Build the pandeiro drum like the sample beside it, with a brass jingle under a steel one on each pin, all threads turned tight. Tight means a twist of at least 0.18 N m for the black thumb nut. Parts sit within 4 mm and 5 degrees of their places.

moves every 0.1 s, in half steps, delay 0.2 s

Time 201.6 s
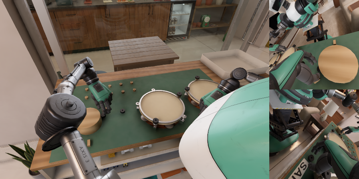C541 R585634353501600500410500456036t515521625i524573626m506572625r490540566l479539559e667590306 L459629361500600499427501569036t515478624i524428625m506428626r490460566l478461559e455569296

R502508496i500494500m500495500 L515532481t500497500i500503500m500503500e533556535
Rt500505500i500494500m500495500 L515522481t500495500i500505500m500505500e533550535
Rt500505500i500494500m500495500 Li500505500m500505500e536542535
Rt500505500i500494500m500495500 Lt500496500i500505500m500505500
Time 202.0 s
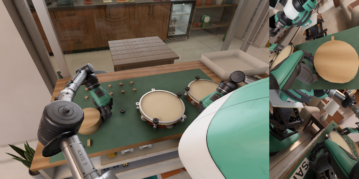C541 R585637353501600500410500455024t515527625i524566626m506567625r490540566l479539559e667591306 L458637361500600499427501569031t515476624i524430626m506430626r490460566l478461559e452576296

Rt500500499m500495500 Lt500496500i500505500m500505500
Rt500504499i499497499m500499499 Li500506500m500506500
Rt501510497i499496498m500497498r500500498l500500498 Lt500496500i500506500m500506500
Rt502517496i499494498m500496498r500500497 Lt500501500i500501500m500506500
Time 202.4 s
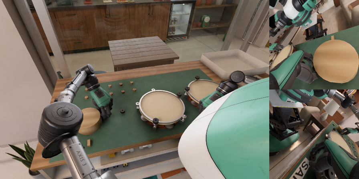C541 R585636353501600500410500455020t515527625i524562626m506563626r490540566l479539559e667591306 L458637361500600499427501568021t515472624i524436626m506437626r490460566l478461559e452576296

R502498496m500495498l501500497 Lt500497499i500503499m500501499
R502488496i499492498m500494498r500500497 Lt501491498i499505498m500503498r500499499l501499499
R500474497m500493497r500500497l501501498 Lt501485496i499507498m500504497r500500497l501500497
R500448497l500500498 L515496481499504501500t501489497i499505498m500504498
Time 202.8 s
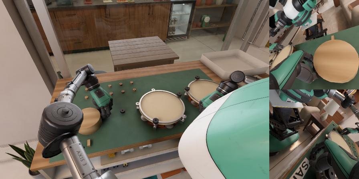C541 R585636353501600500410500455017t515531624i524562626m506564625r490540563l479539557e667591306 L458637361500600499427501568019t515472624i524438626m506439625r490460566l479461559e452576296

R500426497r500500497l500500498 L515486481499502501500t501489497i499506498m500504498r500500497l501500497
R495408497500502500500 L514472482499492501500r500500497l501500498e527526527
R486410496500506500500r500501497l500501498 L512464484499482499500m500505498l501499498e520528522
R473438497500518500500 L509458484499472499500t501489497r500500497l500500498
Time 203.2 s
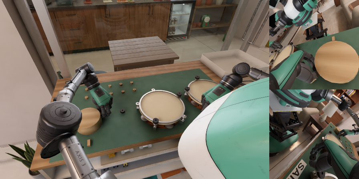C541 R584622353500600500410500456017t515530624i525562626m507564625r490540559l479540554e666589307 L459633362499600499425500566018t515471624i524438625m507439625r490460562l479461556e451575295

R463474495500532500500 L511452485497468500500t501488497i499507498l500500498
R455496495500540500500r500501498l500501498 L518448490499464501500r500499497l500500498
R452500494501540501500 L526450493500462500500m499505498l500499498
R449500494501540501500 L534460496501462501500
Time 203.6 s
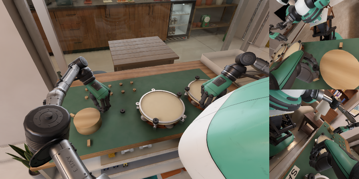C541 R577614353501600500404500473017t515530624i525562626m507564625r490541557l478541552e665586309 L459623361500600499411501546018t515471624i524438625m507439625r490460559l479461553e447573290

R447500494501540501500r499502499 L538470501500462500500r500499498l500499499
R448500496500540500500e471490534 L541480504500462500500
R449502494500540500500e471488534 L538486504500460500500t502487497r499499499l500499499
R452502494501542501500 L540490502501460501500r499499499
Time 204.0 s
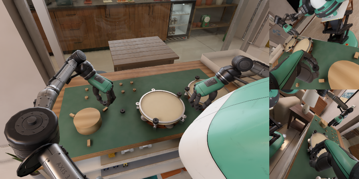C541 R567614353500600500400500501017t515530624i525562626m507564625r490543556l478541551e663585311 L466616363500600499402500521018t515471624i524438625m506439625r490459557l479459551e443570285

R456506493503540500500 L544494504503460500500t502486496i498508498m500506498r499498499
R466510495501530501500 L549494507501460499500
R475518496500518500500 L552498507501460499500
R486516496 L555500507500462500500i499509497
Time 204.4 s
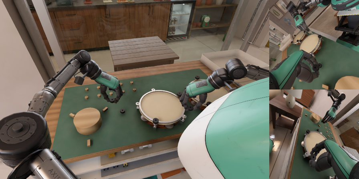C541 R558615352500600500403500525017t515530624i525562626m507564625r490543556l478541551e661583313 L473614365500600500400500497017t515471624i524438626m506439625r490457556l478459551e441569281

L555500507500462500500
L552502507501460499500
L548500506503460500500e517490519
L544502504501460501500e523482523
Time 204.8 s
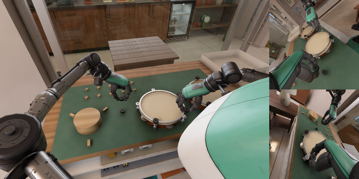C541 R556617352500600500404500530017t515530624i525562626m507564625r490543556l478541551e659582315 L485614368500600500406500466017t515471624i524438625m506439625r490457556l478459551e439567278

L541502504501462501500e525480526
L538508504500466500500
L537506505501470499500
L535512503500476500500
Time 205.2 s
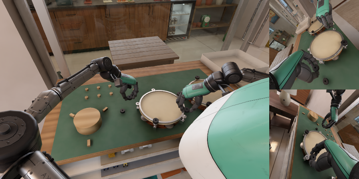C541 R556617352500600500404500529017t515530624i525562626m507564625r490543556l478541551e659582315 L494615370500600500418500443017t515471624i524438625m506439625r490457556l478459551e441562276

L534514502500482500500
L524510500500488500500
hold
hold
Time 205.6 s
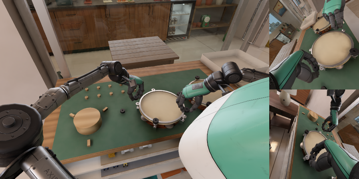C541 R556617352500600500404500529017t515530624i525562626m507564625r490543556l478541551e659582315 L500617371500600500426500433017t515471624i524438625m506439625r490457556l478459551e443560277

hold
hold
R496508490 L503512492
R493516483 L508520488
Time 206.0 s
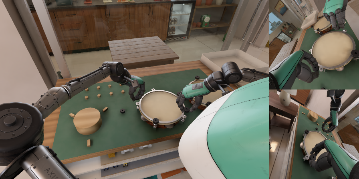C541 R556617352500600500404500529017t515530624i525562626m507564625r490543556l478541551e659582315 L500617371500600500427500432017t515471624i524438625m506439625r490457556l478459551e443559277

R494518481 L506522486501500501500
R497514487 L502514490e515510529
R499508493 L500508494
R499506496 L500506497
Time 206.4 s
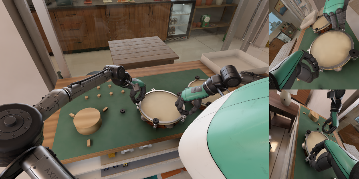C541 R555620350500600500404500529017t515530624i525562626m507564625r490543556l478541551e659583315 L501620370500600501426500432017t515471624i524438625m506439625r490457556l478459551e443560277

R499504499 L500506500
R499504501 L501506499
R503504500
L502504493
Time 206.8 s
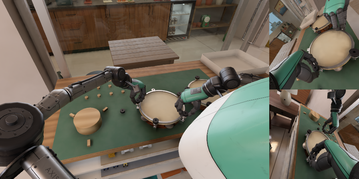C541 R554621350500600500404500529017t515530624i525562626m507564625r490543556l478541551e659583315 L501622371500600501426500432017t515471624i524438625m506439625r490457556l478459551e443559278

R502502493
R502502493i498491497m499494498 L500502492
R500502494 L499502493
L499502496
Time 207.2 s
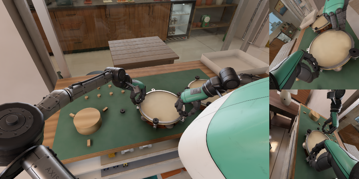C541 R555621350500600500404500529017t515531624i525562626m506564625r490543556l478541551e659584315 L502622370500600501426501432017t515471624i524438625m506440625r490457556l478459551e443559278

hold
R500500497
hold
hold
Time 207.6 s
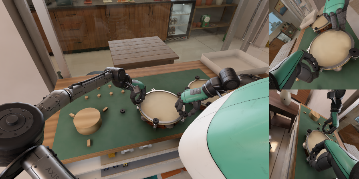C541 R555622350500600500404500529017t515531624i524561626m506564625r490543556l478541551e659584315 L502622370500600501426500432017t515471624i524438625m506440625r490457556l478459551e443559278

Rt501507498i499496499m500497499 Lt502479493i497512496m500508497
R502496496t500500499i500500501m500499500 L500502494500508500500t503478492i497513496m500509496
R502486496t500499500i500501500m500501500 L502502496499544501500t503477492e511562557
R500474497500496500500t500498500i500501499m500501499 L500504497497584500500
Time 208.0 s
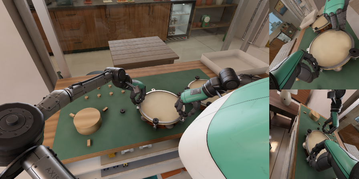C541 R555622350500600500404500529018t515530624i524562626m506564625r490543556l478541551e659584315 L502622370500600501425500433017t515470624i524438625m506440625r490457556l478459551e443560278

R500476497500460500500t500498500i500502499m500502499 L499504496497608500500t502478492
R501488499499418501500t500497500i500504500m500503500r500499501l500500501 L499504496499614499500t501478492i498514495e580560608
R503498500499390501500t500495500i500507500m500505500r500498504l500500503 L499504496499618499500t500479493
R501498501500382503500i499506500l500499503e418520567 L502504493499618499500e630540610
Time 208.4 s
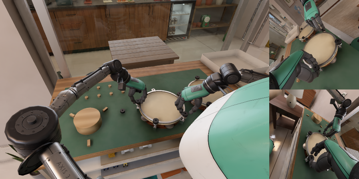C541 R555618350501600500401501513022t515528624i525564625m506566625r490543556l478541551e658583316 L501622370499600500401499483016t517470624i523437626m507440625r490457556l478459551e445570286

R499498499500380503500m501502500r500499506l501498505 L502504490499584499500
R499500499499382501500l501499503 L502504490499540501500
R497502497500416500500r500500502l500500503
R497500497500462500500r500500502l500500502
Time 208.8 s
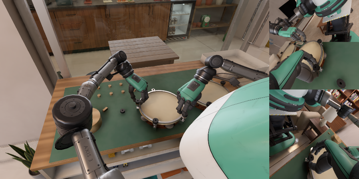C541 R555617350499600500429500430032t515524624i524571626m506570625r490541562l478540556e643587328 L502622371501600499412502548016t516470624i524437626m507440625r490457556l478459551e460575302

Rr500500502
hold
Rr500500502l501500501
hold
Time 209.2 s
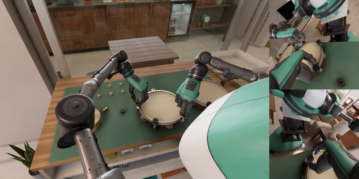C541 R555617350499600500442499419032t515524624i524571626m507570625r490541564l478540558e639587330 L502622370501600499413501549016t516470624i524437626m507440625r490457556l478459551e461575302

R500502497t500501500i500498500m500499500l501499501 Lt500482494i498512496m499507497
R500514497t500507500i500492500m500493500r500499501e480504510 Lt500492498i499505499m500503499
R502528496501500499500t501508500i500491500m500492500 L502502490t500501500i500499500m500499500
R502526496t501505499i500497499m500498499r500500499 L502490490i500499500
R502514496501502499500t501508498i499497499m500497499r500500497l500501498 L502476490501498501500t500502500i500498500m500498500
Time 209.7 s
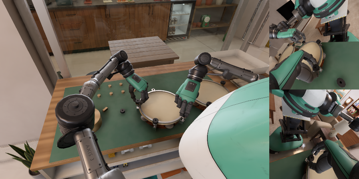C541 R555620350500600500441500419021t515529624i524565626m507565625r490540566l479539559e639587330 L502622370501600499413501549018t516471624i524437626m506439625r490457556l478459551e461575302

R503508497501538499500t500508498l500500497 L498474494503462503500t500502500i500498500m500498500e503496500
R502504496501582499500t500508498i499495499m499494499r500500497 L496486493504418504500t500505500i500496499m500496499e458488468
R502504496501612501500t501508498m499493498r500500497l500500498 L496496493503388503500i500495500m500493500r500501502l501502503e438488448
R502504496501620501500t501509498i500494499m499492498l501501498 L495498494503378500500i500496500r500502506l500502505e441482440
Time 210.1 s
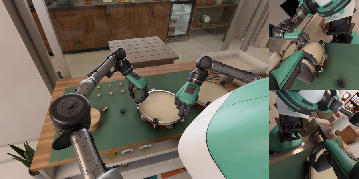C541 R555622350501600501429501429018t515532623i523564625m507566625r490540564l479539557e641587329 L501619371500600500406500534023t516473624i524434626m506437625r490457556l478459551e459573300

R501504499501618501500t501511497r500501498e526494475 L497498497503380500500r500501504l500501504e459474445
R501506499500614500500t501512497i499494498m500492497r500501498l500501498e530490473 L499500496503384500500r500501506l500501506
R501506499501608501500t501514496i499493498m500490497r500501498 L502504496503392500500r500501505
R501504499503600500500 L502494496504400499500
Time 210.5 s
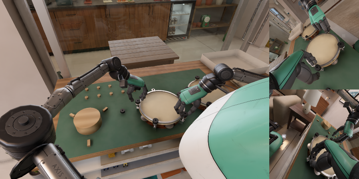C541 R555622350501600500401501511017t515532624i524563625m506565625r490541560l479540555e658585317 L500619370498600499415498447032t515476624i524429626m506430625r490459561l478461556e443564280

R500506497503596500500t501516495i499492497m500490496r500501498l500501498 L503500495503406500500e548426500
R501506499500592500500t501517494i498491497m499489495 L502500496503410500500r500500501e563428514
R501504499500588500500 L500502497501412501500e559452528
R501504499501592499500t502519493i498491497m499488495r500501498 L502502496500410500500e547488547
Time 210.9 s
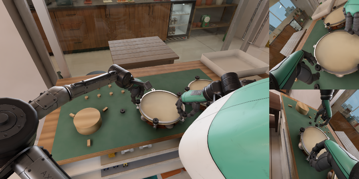C541 R554622350500600500428500570016t515532624i524562625m506565625r490542558l478541553e658581316 L501618370499600501466500406032t515476624i524429626m506430625r490460565l478461559e448547273

R501506499501604499500 L504502499500398500500e541514568
R501504499501600499500 L504502499503400500500e538530579
R501504499501564499500 L506502498503434500500
R503504497501526499500
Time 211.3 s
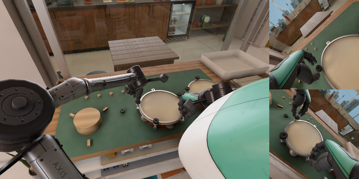C541 R554622350499600500486499599016t516532623i524562625m506564625r490543557l478541552e645575325 L501618370499600501531501405032t515476624i524429626m506430625r490460566l478461559e455545279

hold
R503504497t500520493m500489496l500501499 L502502496499500501500
Rt500518494m500490496l500500499
Rt500508498i499496499m500495499 L504502496497500500500e507524532
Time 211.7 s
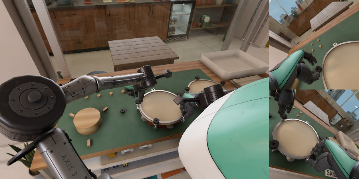C541 R554622350500600501498499600016t516532623i524562625m506564624r490543556l478541552e642574326 L501618370499600501542502409032t516476624i524429626m506430625r490460566l478461559e456546281

R502502496t501500500i500501500m499500500l500499501 L512502495i500503500m500501500e504530534
R502492496t500499500i500501500m500501500l500500501 L512512495496500498500t500494501i500507500m500507500e501540540
R502480496t500499500i500502500m500502500 L506526495t499489501m500510500e498544540
R501478499497468500500t500498500i500502500m500502500 L502526496t499490500i500507500m500505500e498542537
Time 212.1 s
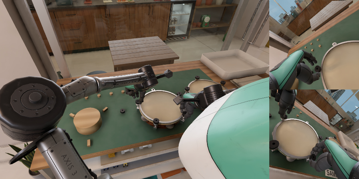C541 R554621350500600501498499600019t517530624i524564625m506566625r490543556l478541552e642574327 L502619369499600500542500409029t516476624i524432626m506432625r490460566l478461559e455548282

R502486496494422500500t500497500i500503500m500504500 L500514494500502500500t500497500i500506500m500500499
R504496496494392500500t499495500i500504500m500503500r500500503l501499502 L502508496500532500500t500493497i499504499m500504498
R506500498497384503500i500504500r500499504l501499503e565544458 L500508497499574499500t501484495i498508497m499509497r500500497l501499498
R501498499498388504500t499497500m500501500l501497504 L496506496499600499500t502477491i498511495m499513495
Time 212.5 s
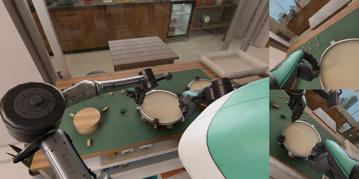C541 R555618350502600498456502590026t516527624i524567625m506569625r490543557l478541552e652577320 L503621369499600499535499406019t515470625i524437626m506435625r490460566l478461559e452552283

R499496499500394506500t499498500r500497504l501498503 L495504494500604497500r500500497l501499497e458558492
R501498499498400504500r500498504l501499503 L496504496500600497500t501477492m500512496r500500497
R501500499498404504500 L497502500500596497500i498511497l501500498e480580526
R500500500498406504500r500500502l500500502 L497502500500594497500r500500497l500500498e489604542
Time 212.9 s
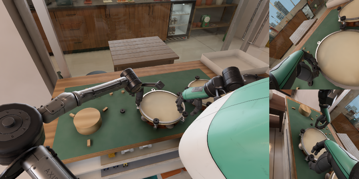C541 R555618350502600499407502537031t515524624i524570625m506570625r490540562l479539557e659582315 L502622369499600498468498405016t517469624i524439625m506437625r490460562l479460556e441562277

R499500499500404503500r500500502 L496504501500598497500e508608560
R500500500499396501500l500500502 L497504500500606497500t499477492r500499497l500500498
R501500499499386501500r500500502 L497504500499614496500
R500502500497382503500e395514569 L497504500499620496500i498510496r500499497l500499498
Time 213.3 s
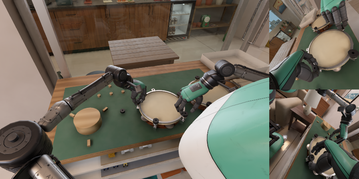C541 R556618350501600499404501471031t515524624i524570625m506570625r490540565l479539559e652586321 L502622369498600499416498446016t517469624i524439625m506437625r490459559l478460554e439579283

R500502500500400503500 L499504499499622496500e607526608
R499500499500444500500 L500504497500622497500
L505504493499602499500t498478492r500499499l500499499e630500595
R503502497500498500500 L506504492499560499500
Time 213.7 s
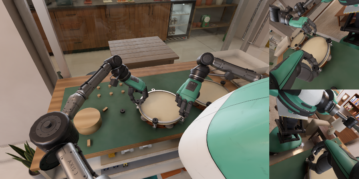C541 R555618351500600499440499420031t515524624i524570625m506570625r490540566l479539560e641587329 L501622370500600499401500515016t517469624i524438625m506437625r490459557l478459552e448583294

hold
R500500497 L508504491
hold
R500502497t500501500i500499500m500498500 Lt498482494i498508498m500510496r500499500
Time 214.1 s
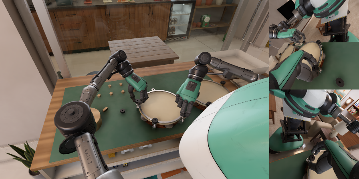C541 R555618350500600499442499419031t515524624i524570625m506570625r490540566l479539560e639587330 L501622370501600499412501548016t517469624i524439625m506437625r490458556l478458551e459582302

R500514497t500506500i500493500m500493500 L508502491t499493498i499503499m500504499
R497528497503500500500i500494500m500495500 L508500491t500501500i500499500m500499500r500501500
R497526497t500505499i499498500m500498499r500501499l500500499 L508490491r500501500
Rt500505499i499500499m500498499r500501498l500501498 L506478492501498501500t500501500i500498500m500498500
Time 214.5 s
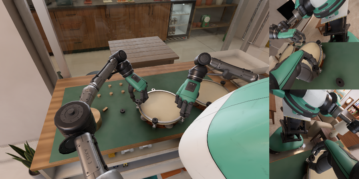C541 R555620350500600500442500419022t515528624i524565625m506566625r490540566l479539560e639587330 L501622370500600499412501548019t517470625i524438625m506436626r490457556l478458551e459582302

Rt501506499i499498500m500496499r500500497l501500497 L502478496501460501500t500501500i500498500m500498500
R502500496500506500500t500506499i500496499m500495499r500500497l501500497 L503488497503416503500t499504500i500495500m500495500r500500501l500500501e458500468
R502502496501542499500m500494498r500500497l500500498 L499498496503386503500t499506500i500494500m500495500r500500503l501502503e435498448
R502504496501586499500t500507498i500495499m500493498l500501498 L500498497503378500500r500501504l500501503
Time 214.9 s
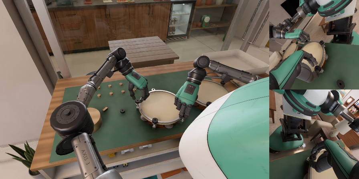C541 R555622350500600500441500419019t515531623i523565625m506566625r491540563l479539557e639588330 L501618370499600500403499523024t517472625i524435625m506433626r490458556l478458551e453580298

R503504497501612499500t501509497i499496499m500493498r499501498l500501498 L502500496503380500500t499502500r500501507l501502505e453488448
R503502497501616501500t502510497i499496499r499501498 L504500496501384499500
R503504497501612501500t502511497i499495498m500491497l500501498 L502500496503390500500t499500500r500501504l500500503e488464471
R503504497503606500500t502511497i499494498r500501498 L503500495503394500500r500500502l500500502
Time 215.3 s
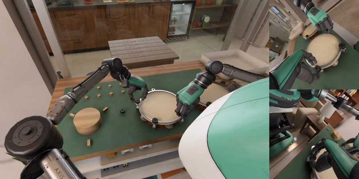C541 R555622350501600500407501464018t515532623i524564625m506566625r490541561l479540555e649588324 L501618370498600500412498453032t516477625i524430625m506430626r490459562l478460556e442577286

R503504497501602499500t502512497m500490497 L504498496503398500500r500500502
R501504499501602499500t502513496i499493498m499489496r500501498l500500499e496480501 L504502496501400499500e533460522
R501504499500602500500t502514495i499492498 L504502496503400500500l501500501
R504504499501606499500t501515495m499488496l500500499 L504502496501394501500
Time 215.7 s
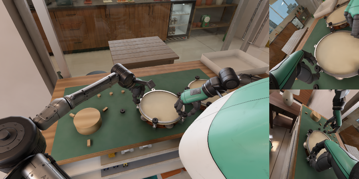C541 R554622350501600500406501535017t515533623i524564624m507566625r490542559l478541553e659585315 L501618370499600500465500406032t515477625i524430625m506430626r490460565l478461558e439568278

R504504499501612499500t501516495i498491498r500501499 L506502498501392501500e575462567
R503504500503618497500t501517494r500501498l500501499 L504502499501424501500
R501504499503616497500e397466568 L503500497
R500504497503580497500
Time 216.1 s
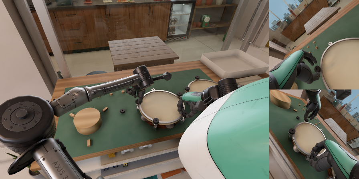C541 R554622350500600500454500589016t516533623i524563625m506565625r490543557l478541552e655579318 L502618370500600501535501406032t515477625i524430625m506430626r490460566l479461559e447559283

R500504497500536497500
hold
R503504497499502499500
hold
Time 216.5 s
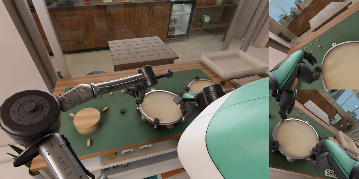C541 R554622350500600500498500600016t516532623i524563625m506565625r490543556l478542552e642574327 L502618370499600501541501409032t515477625i524430625m506430626r490460566l479461559e450557285

R502504496
Rt500510497i499496499m500494498 L502502496499498499500
R502502496t500501500i500499500m500499500 L503502492497498497500
R502496496t500499500i500501500m500501500 L503508489t500494500i500505500m500506500
